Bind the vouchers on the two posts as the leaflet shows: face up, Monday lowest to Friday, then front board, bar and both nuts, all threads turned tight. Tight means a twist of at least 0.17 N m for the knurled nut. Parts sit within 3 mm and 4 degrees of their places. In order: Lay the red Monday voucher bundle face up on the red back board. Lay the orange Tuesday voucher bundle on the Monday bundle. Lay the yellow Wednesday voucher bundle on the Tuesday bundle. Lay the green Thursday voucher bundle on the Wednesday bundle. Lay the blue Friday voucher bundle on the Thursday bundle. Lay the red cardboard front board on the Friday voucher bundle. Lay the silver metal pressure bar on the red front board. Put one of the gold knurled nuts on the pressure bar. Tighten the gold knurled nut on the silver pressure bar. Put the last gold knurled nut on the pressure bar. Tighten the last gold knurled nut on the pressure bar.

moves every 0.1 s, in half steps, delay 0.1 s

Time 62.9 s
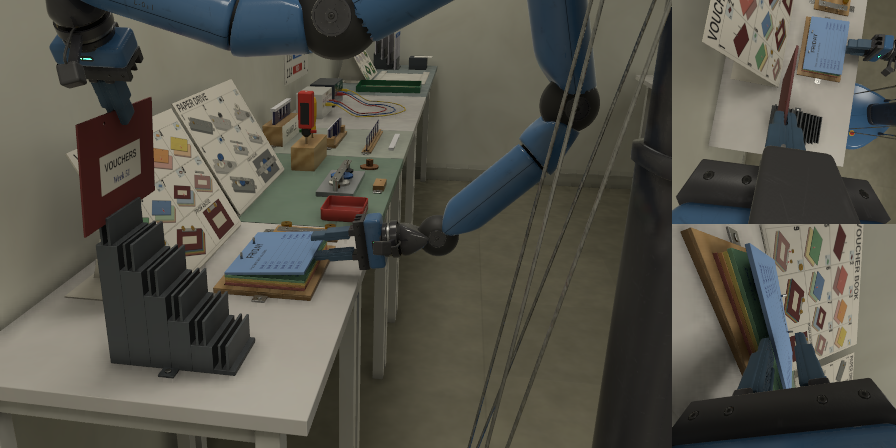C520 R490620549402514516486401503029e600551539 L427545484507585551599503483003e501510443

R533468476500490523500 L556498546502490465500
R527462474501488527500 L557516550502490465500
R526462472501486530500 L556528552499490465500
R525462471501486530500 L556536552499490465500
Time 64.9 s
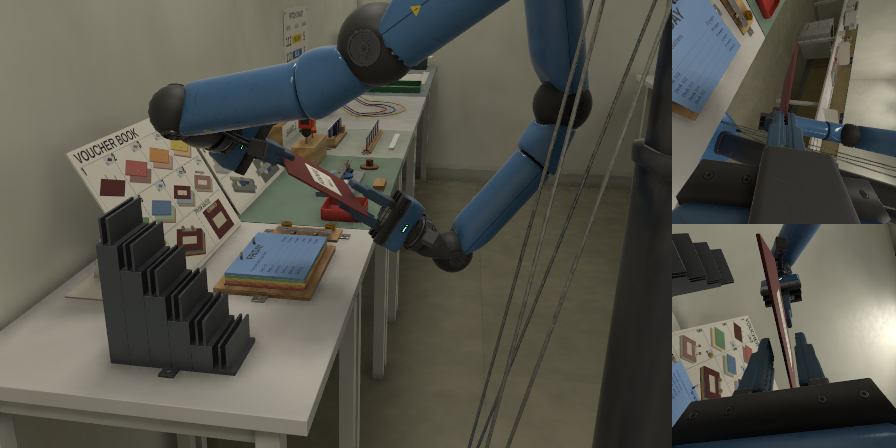C520 R504587527417447484552415510029e597552542 L480572527562545564552415509002e513520460

hold
hold
R500500500
hold
hold
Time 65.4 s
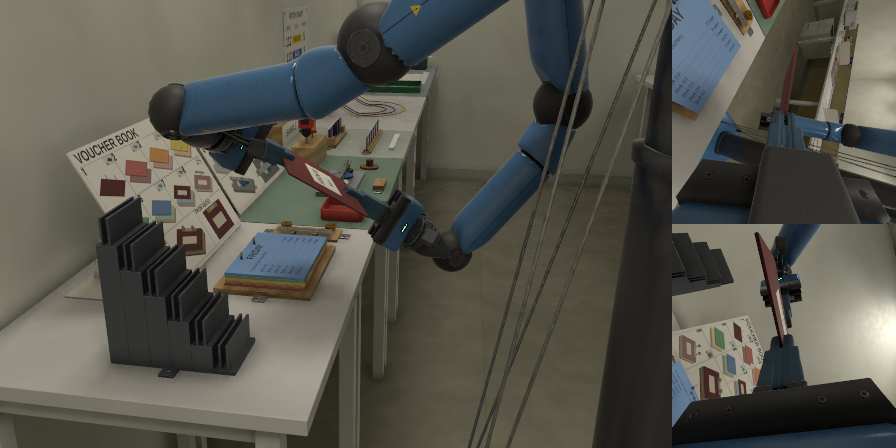C520 R504587527417447484552415510002e597552542 L480572527562545564552415509002e513520460

hold
hold
R500502500
hold
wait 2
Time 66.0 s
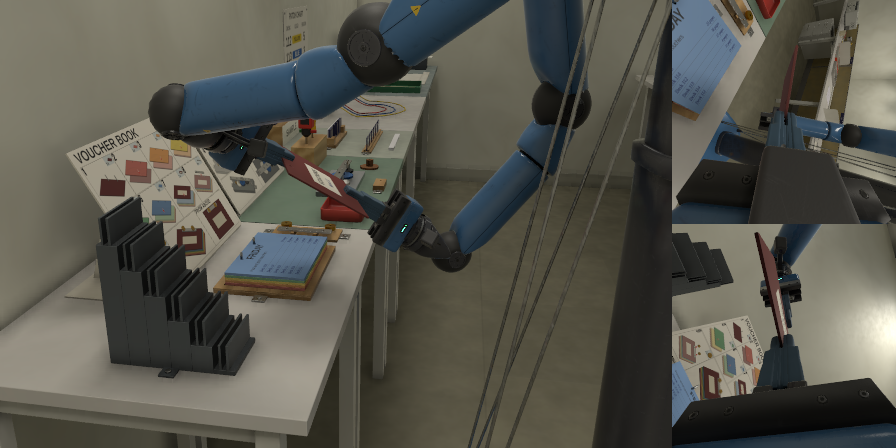C520 R504587527417447484552415510002e597552542 L480572527562545564552415509002e513520460

L500500500500500500513
hold
hold
hold
L501498499
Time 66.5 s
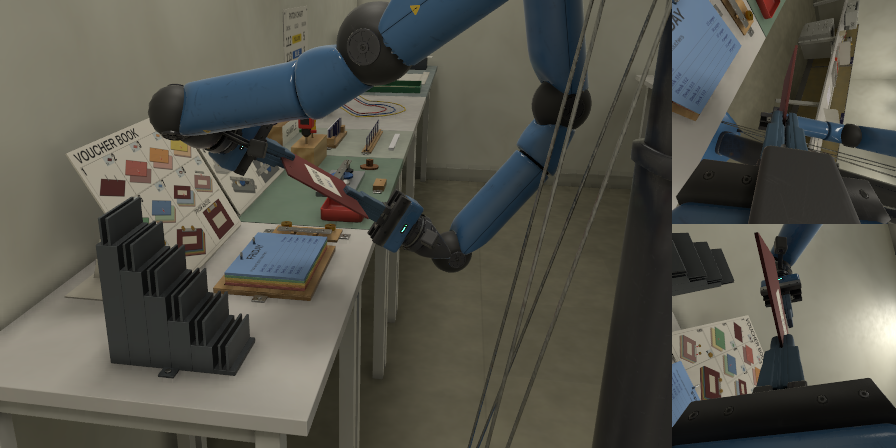C520 R503587527416447484552415510002e597552542 L480572527562545564552415509013e513520460

hold
L496498496
L490492490
R503500500 L482486479500500503500
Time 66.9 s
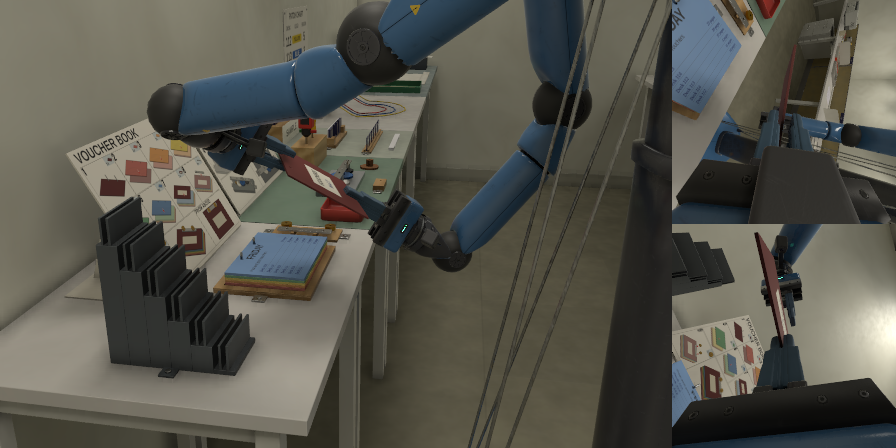C520 R504587527416447484552415509002e597552542 L479572526562545564552415510015e513520460

R507504502 L472482466500500506500
R506510506500502497500 L465484453497498511500
R501518513499506490500 L467490443495498521500
R495528521499510484500 L477506433495496527500
